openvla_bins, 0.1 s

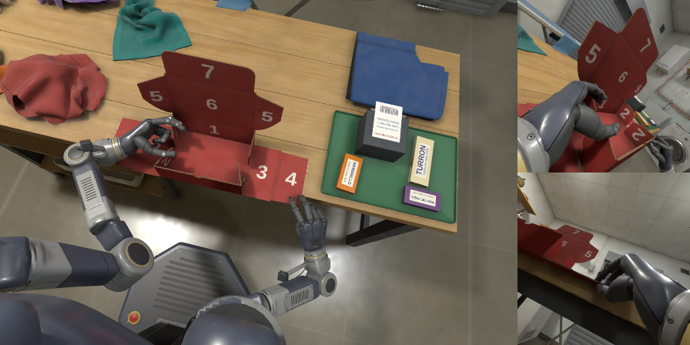R 103 80 855, -27 -85 46, 0 -48 -88, 0, tips 18 42 124, 27 54 126, 3 54 124, -10 41 57, -21 40 52. L -219 -80 813, 95 30 10, -28 95 -17, 56, tips 26 -14 124, 24 -85 125, 8 -86 126, -10 -41 65, -21 -40 58. Base. Camera 1610, 5 -32 -95

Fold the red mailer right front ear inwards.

128 128 128 128 128 128 1 127 128 128 128 128 128 128 128 128 127 129 128 128 128 128 128 128 128 128 128 128 162 128 128 128 128 128 128 128 128 128 128 128 128 128 128 128 128 128 128
